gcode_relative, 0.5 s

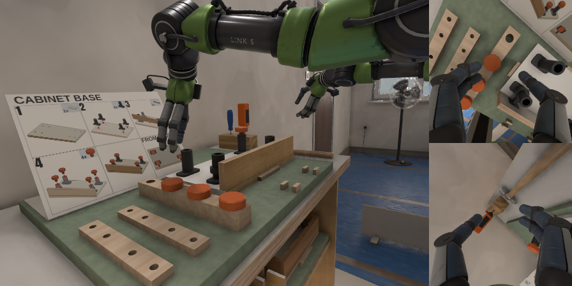R 523 -358 1020, 67 -21 -71, -44 66 -61, 63, tips 0 -41 146, 12 40 146, -12 40 146. L 582 260 988, 20 12 -97, 52 -86 0, 63, tips 0 41 145, 12 -40 146, -12 -40 146. Base. Camera 168 610 1077, 63 -75 -18, -77 -64 -6

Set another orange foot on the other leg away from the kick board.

T1 G91 G1 X0.1 Y0.3 Z0.1 A0.0 B0.0 C0.0 S63.2
T2 G91 G1 X-1.2 Y7.3 Z-43.5 A-0.9 B10.0 C0.2 S63.8
